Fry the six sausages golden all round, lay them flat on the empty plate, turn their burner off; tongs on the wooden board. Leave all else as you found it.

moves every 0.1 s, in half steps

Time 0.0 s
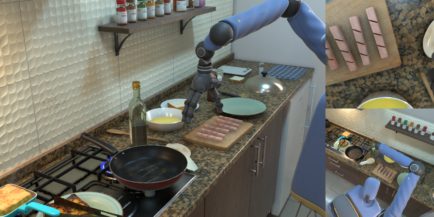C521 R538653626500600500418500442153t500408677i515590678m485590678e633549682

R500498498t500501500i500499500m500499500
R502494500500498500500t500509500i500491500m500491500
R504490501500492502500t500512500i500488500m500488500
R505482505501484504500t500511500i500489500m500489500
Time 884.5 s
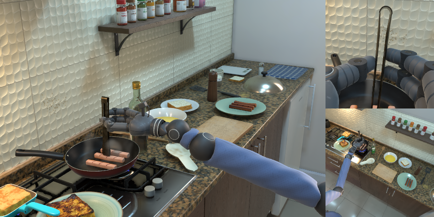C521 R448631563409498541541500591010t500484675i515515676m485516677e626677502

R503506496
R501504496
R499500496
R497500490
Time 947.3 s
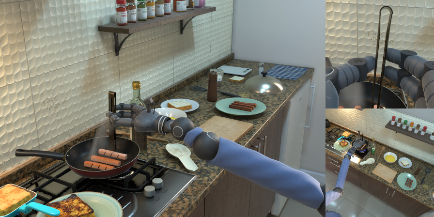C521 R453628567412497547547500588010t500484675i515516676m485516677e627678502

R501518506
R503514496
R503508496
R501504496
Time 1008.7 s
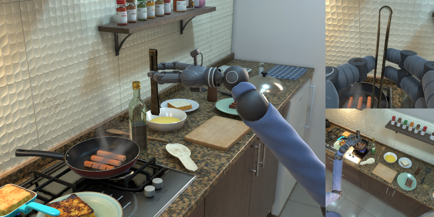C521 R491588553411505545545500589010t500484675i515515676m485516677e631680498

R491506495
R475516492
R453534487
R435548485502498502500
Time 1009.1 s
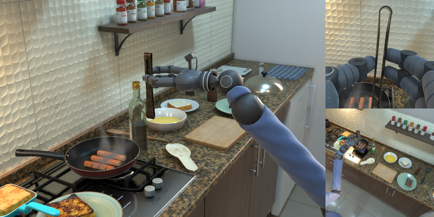C521 R485593552411505545545500589010t500484675i515515676m485516677e630680497

R428556484501498504500e500500498
R424558483501498504500
R422558483503498505500
R424560483503498505500
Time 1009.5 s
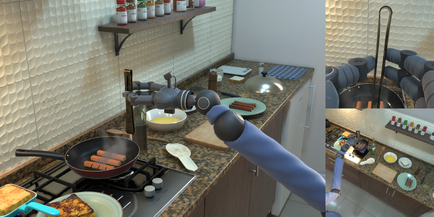C521 R468606550410501545545500590010t500484675i515515676m485516677e629679495

R424560483501496504500
R424558483
R425556486502498502500e471482504
R431556488502498502500e473482508
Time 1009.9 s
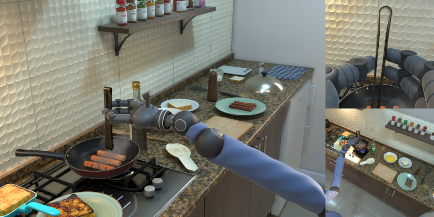C521 R451619547410499543543500590010t500484675i515515676m485516677e624676494

R448550497502498502500e479486509
R467538504e487490508
R487530504e495496505
R498524500e501500504
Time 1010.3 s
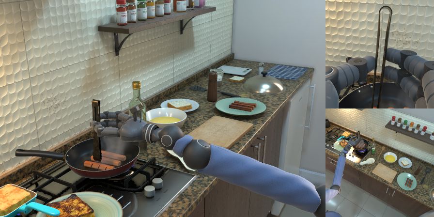C521 R443629547410498542543500591010t500484675i515515676m485516677e621675495

R503516496
R502506498
R500502498
R499500496
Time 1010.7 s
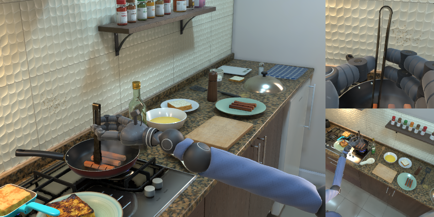C521 R443631547409497542542500591010t500484675i515515676m485516677e622675495

R497500490
R496500485
R496502483
R494504483
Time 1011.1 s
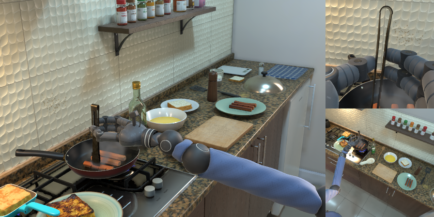C521 R442631545409498542542500591010t500484675i515516676m485516677e622675494

R494504483
R496496483
R498482486
R501468490
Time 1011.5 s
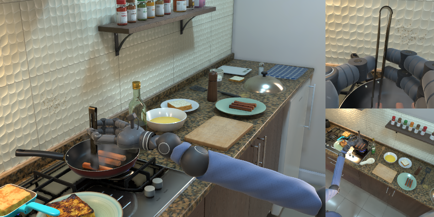C521 R440632542409498542542500591010t500484675i515515676m485516677e621674492

R514466502500502500500
R530476516
R543486526500502500500e524516519
R547492529e529518522
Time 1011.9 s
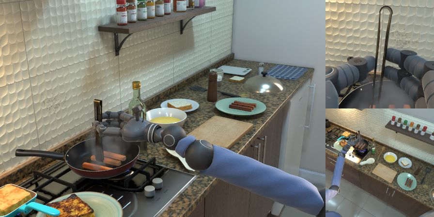C521 R445627545410498543543500590010t500484675i515515676m485516677e623676493

R532494519
hold
hold
hold
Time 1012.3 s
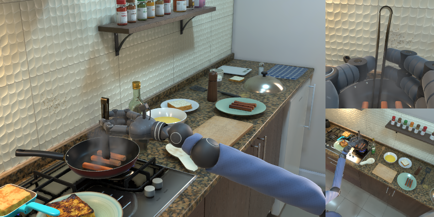C521 R450627548410498544544500590010t500484675i515515676m485516677e626678495

R497500510
R494502525
R493504539
R492506541
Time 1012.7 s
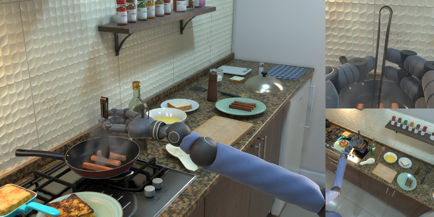C521 R448628554410498544544500590010t500484675i515515676m485516677e625677497

R494512525
R499516508
R501512496
R501506496500502500500
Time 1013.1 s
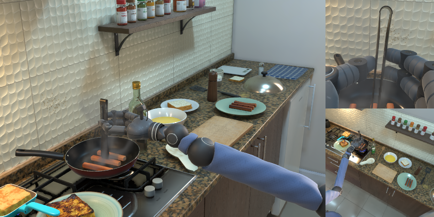C521 R447631557410498544544500590010t500484675i515515676m485516677e625677499

R501504496
R501502494
R499500492
R496500487
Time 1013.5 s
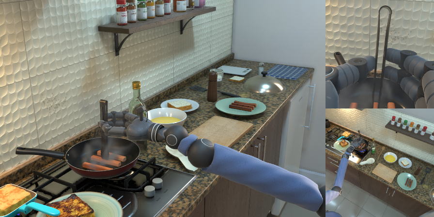C521 R447632556410498544544500590010t500484675i515515676m485516677e625677498

R494502485
R494504483
R494506483e496498501
R494504483
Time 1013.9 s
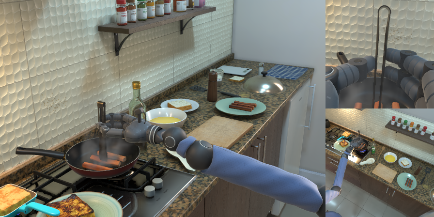C521 R446632554410498544544500590010t500484675i515515676m485516677e624676497

R496488487
R499468490
R514464500
R529470512500502500500
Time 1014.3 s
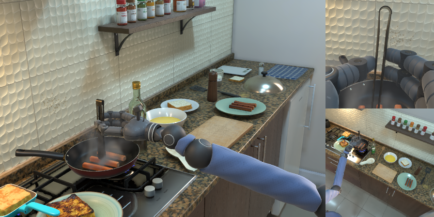C521 R446629553410498545545500590010t500484675i515515676m485516677e623676497

R539484524
R541490526502502502500
R526496518
R509498505
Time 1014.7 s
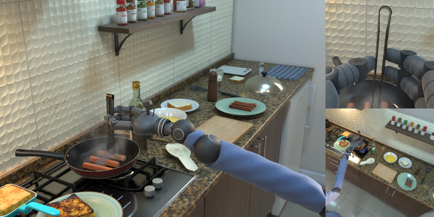C521 R453627558411497546546500589010t500484675i515515676m485516677e628679498

hold
hold
R499498508
R497500524
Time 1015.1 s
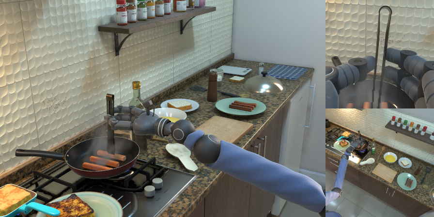C521 R453627558411497546546500589010t500484675i515515676m485516677e627679499

R495502536500500498500
R495506538e492490529
R497514524e497494522
R499518506e503500508
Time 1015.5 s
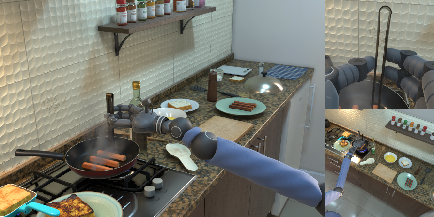C521 R451629566411498546546500589010t500484675i515515676m485516677e627677503

R503514496e502500502
R503506496e500500502
R501504496e498498502
R499502494e496498499
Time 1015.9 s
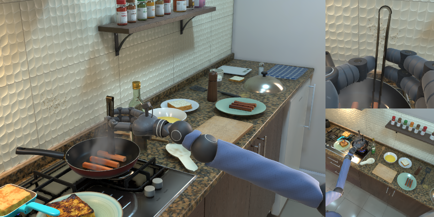C521 R452631566411498546546499589010t500484675i515515676m485516677e628678503

R497500490e494496497
R496500487e493496495
R494502485e493496495
R494504483e493498493
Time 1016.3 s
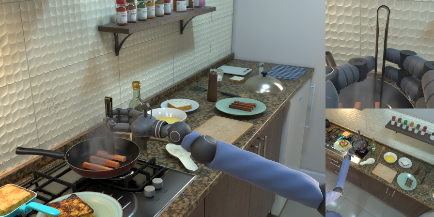C521 R450632564411498546546499589010t500484675i515515676m485516677e627677502

R495504481e493498493
R495502481e493496493
R494490485498500500500e491494495
R497470490e486490500
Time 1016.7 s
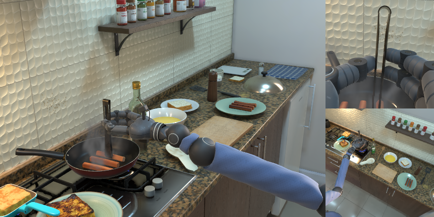C521 R449632561411498546546500589010t500484675i515515676m485516677e626677501

R502448498e483488506
R508440503e483488510
R516450500
R527464494
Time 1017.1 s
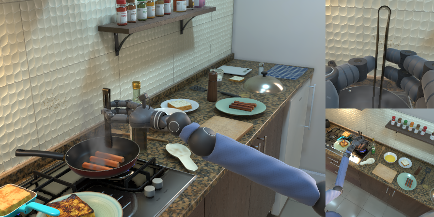C521 R450622562411498546546500589010t500484675i515515676m485516677e624676502

R549456485500500498500
R568438479498500498500
R578426476498500498500e521512497
R582426477499500496500e520512501
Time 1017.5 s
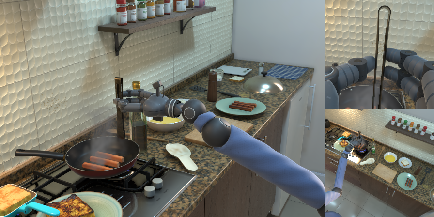C521 R464611558411500546546500589010t500484675i515515676m485516677e628679500

R584424477499498496500e514510498
R582426477499498496500e508506497
R578428476499500496500e504502499
R574432478
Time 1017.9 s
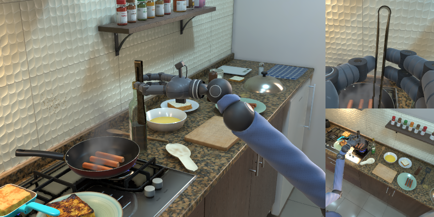C521 R481596554410504544544500590010t500484675i515515676m485516677e631680499

R557448482498500498500i500483492
R536466487
R515482494
hold
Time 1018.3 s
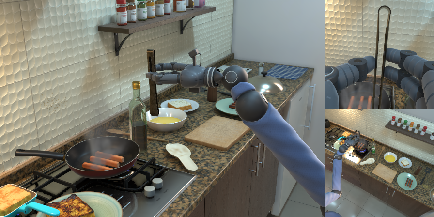C521 R490588551410505544544500590010t500484675i515515676m485516677e630680498

hold
R503496496
hold
hold
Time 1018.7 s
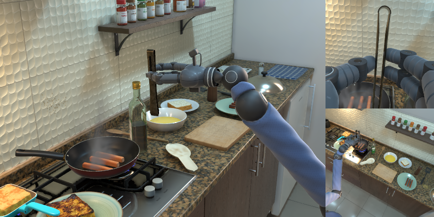C521 R490588552410505544544500590010t500484675i515515676m485516677e630680498

hold
hold
hold
hold
hold
hold
hold
hold
hold
hold
hold
hold
hold
hold
hold
hold
hold
hold
hold
hold
hold
hold
hold
Ri500482492m500485494
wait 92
Ri500482491m500486495
hold
hold
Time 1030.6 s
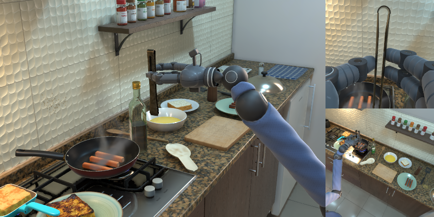C521 R490588552410505544544500590010t500484675i515515676m485516677e630680498

hold
hold
hold
hold
hold
hold
hold
hold
hold
hold
hold
hold
hold
hold
hold
hold
hold
hold
hold
hold
hold
hold
hold
hold
hold
hold
hold
hold
Rm500485494
hold
hold
hold
hold
hold
hold
hold
hold
hold
hold
hold
hold
hold
hold
hold
hold
hold
hold
hold
hold
hold
hold
hold
hold
hold
hold
hold
hold
hold
hold
hold
hold
hold
hold
hold
hold
hold
hold
hold
hold
hold
hold
hold
hold
hold
hold
hold
hold
hold
hold
hold
hold
hold
hold
hold
hold
hold
hold
hold
hold
hold
hold
hold
hold
hold
hold
hold
hold
Ri500483492m500484493
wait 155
Ri500484493
hold
hold
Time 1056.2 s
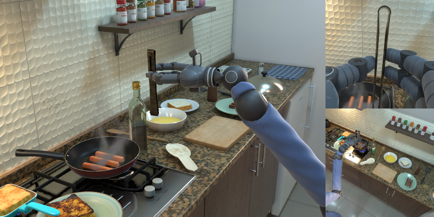C521 R490588552410505544544500590010t500484675i515515676m485516677e630680498

hold
hold
hold
hold
hold
hold
hold
hold
hold
hold
hold
hold
hold
hold
hold
hold
hold
hold
hold
hold
hold
hold
hold
hold
hold
hold
hold
hold
hold
hold
hold
hold
hold
hold
hold
hold
hold
hold
hold
hold
hold
hold
hold
hold
hold
hold
hold
hold
hold
hold
hold
hold
hold
hold
hold
hold
hold
hold
hold
hold
hold
hold
hold
hold
hold
hold
hold
hold
hold
hold
hold
hold
hold
hold
hold
hold
hold
hold
hold
hold
Rt500520490
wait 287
R492506499
R480516501
R461532507502502502500
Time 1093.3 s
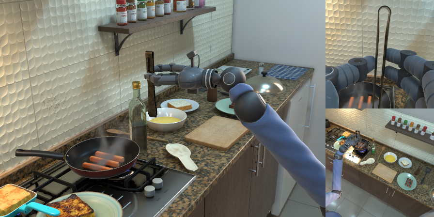C521 R488590552411505544544500590010t500484675i515515676m485516677e630680498

R446548513503502505500e505502509
R435558515e502502512
R433560517501502504500e497498510
R433560517501502504500e491494507
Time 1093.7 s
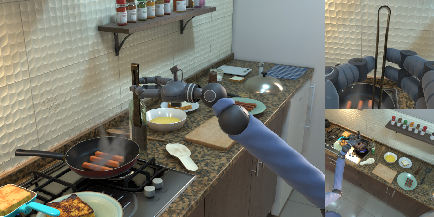C521 R474602556411502546546500589010t500484675i515515676m485516677e630680499

R433560515503500505500
R431560517503500505500
R433560517503502505500
R435558517
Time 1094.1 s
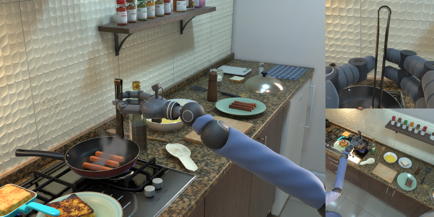C521 R459616561412499547547500588010t500484675i515515676m485516677e627678500

R441556516502500502500e476482515
R456546512e482484516
R472536510e488490511
R489528505500500500500e495496505
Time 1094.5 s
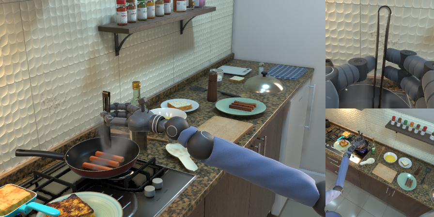C521 R448627564412497547547500588010t500484675i515515676m485516677e624675502

R498524498e502500502
R501514496e502500502
R501506496
R502502498
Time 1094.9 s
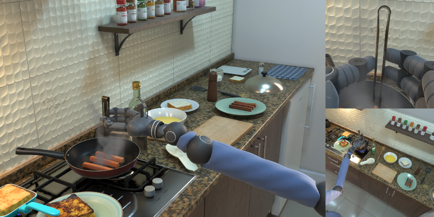C521 R448631564412497547547500588010t500484675i515515676m485516677e624676502

R502500500
R505500505
R507498509
R509500511
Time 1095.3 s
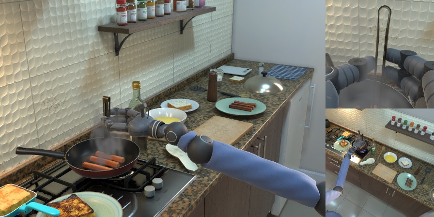C521 R449631566412497547547500588010t500484675i515515676m485516677e625676503

R509502511
R511504512
R509498511
R507482509
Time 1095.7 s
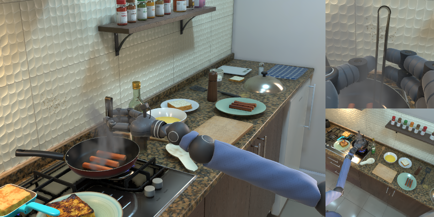C521 R450633569412497547547500588010t500484675i515515676m485516677e626677504

R506468501
R507466479
R510472455500498500500
R513482435e509510477
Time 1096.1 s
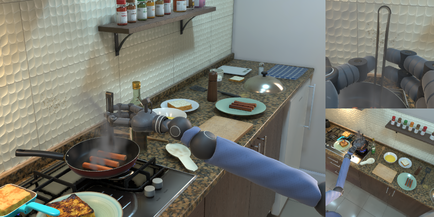C521 R451628566412498547547500588010t500484675i515515676m485516677e626677502

R516490431500498500500
R511496453
hold
hold
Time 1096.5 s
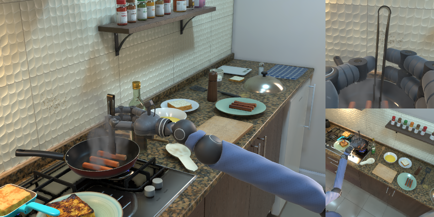C521 R454626556411498546546500589010t500484675i515515676m485516677e628679498

hold
R487498494
R473500490
R463502489502498502500
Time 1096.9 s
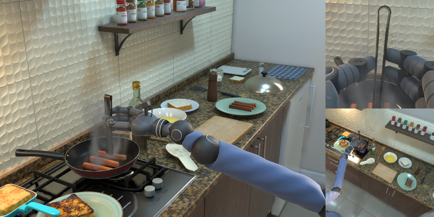C521 R452627556411498546546500589010t500484675i515515676m485516677e626677498

R461506491
R475512494
R493516495
R503516496
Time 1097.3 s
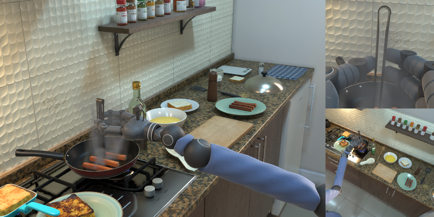C521 R445630555411497545545500589010t500484675i515515676m485516677e623675497

R503506496
R502502498
R502502500
R503500505
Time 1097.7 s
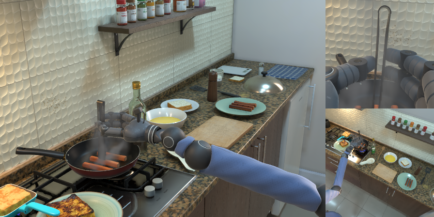C521 R445631555411496545545500589010t500484675i515515676m485516677e623676497

R507498509
R509500511
R509504511
R509504511
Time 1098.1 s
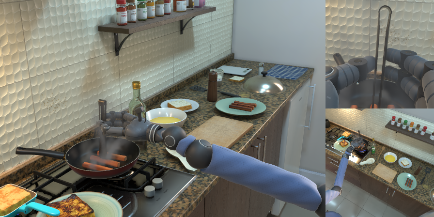C521 R446632557411496545545500589010t500484675i515515676m485516677e624676498

R508502513
R507482509e498496516
R506468501e494492513
R507466479e492494497
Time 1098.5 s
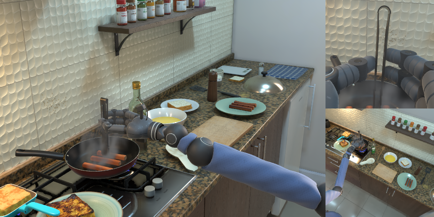C521 R447630559411497545545500589010t500484675i515515676m485517677e625676501

R509474453
R508484430500498500500
R508492426
R507496452
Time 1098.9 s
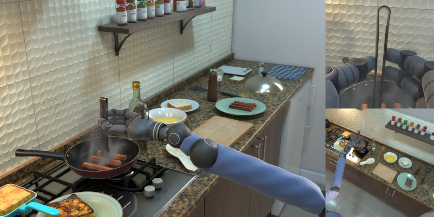C521 R449627547410497544544500590010t500484675i515515676m485517677e625677494

R502496482500500500500
hold
hold
hold
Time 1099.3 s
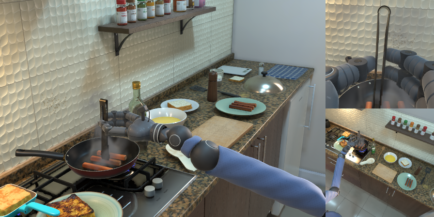C521 R449627545410497544544500590010t500484675i515515676m485516677e626678492

hold
R489498492
R475502490
R465504489
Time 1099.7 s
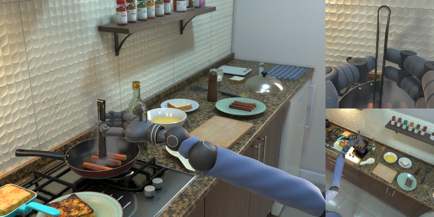C521 R447627545410497544544500590010t500484675i515515676m485516677e623676492

R463506487500500498500
R477510491e481486505
R493516493e495498507
R503516496
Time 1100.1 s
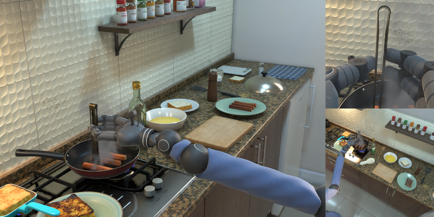C521 R441631544410498544544499590010t500484675i515515676m485517677e620674492

R503506496
R502502498
R502502500
R503500505
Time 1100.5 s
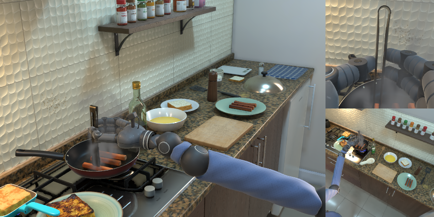C521 R441632544410497544544500590010t500484675i515515676m485516677e621675492

R507500509
R509502511
R509504511
R509504511
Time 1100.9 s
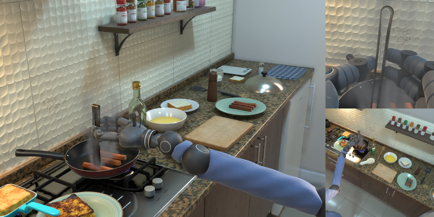C521 R442632546410497544544500590010t500484675i515516676m485516677e622675493

R508502513
R507490511
R507474509
R507452507
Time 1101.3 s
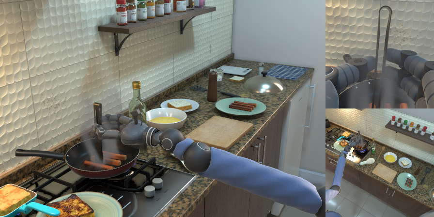C521 R443631548410498544544500590010t500484675i515516676m485516677e622675495

R509442507e486486514
R516454504e494492513
R526466502e503502506
R544464500498500498500e514510502
